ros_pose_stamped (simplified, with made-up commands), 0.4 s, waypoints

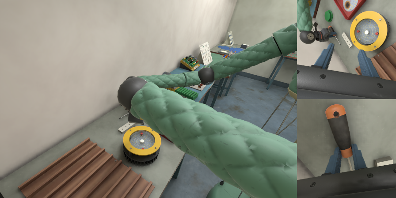R 924 -285 21, -1 0 -100, -77 64 0, 25. L 850 85 303, -7 -66 -75, 8 74 -67, 55. Base. Camera 841 551 658, -2 -85 -53, -100 -3 9
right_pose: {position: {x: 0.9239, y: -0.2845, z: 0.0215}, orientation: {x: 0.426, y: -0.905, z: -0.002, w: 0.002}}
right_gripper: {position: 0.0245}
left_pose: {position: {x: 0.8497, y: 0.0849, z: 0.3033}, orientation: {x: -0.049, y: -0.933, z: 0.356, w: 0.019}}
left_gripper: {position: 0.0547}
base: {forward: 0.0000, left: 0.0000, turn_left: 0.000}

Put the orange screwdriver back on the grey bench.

right_pose: {position: {x: 0.9241, y: -0.2848, z: 0.0169}, orientation: {x: 0.426, y: -0.905, z: -0.001, w: 0.001}}
right_gripper: {position: 0.0186}
left_pose: {position: {x: 0.8496, y: 0.0840, z: 0.3029}, orientation: {x: -0.049, y: -0.933, z: 0.355, w: 0.019}}
base: {forward: 0.0001, left: 0.0000, turn_left: 0.000}
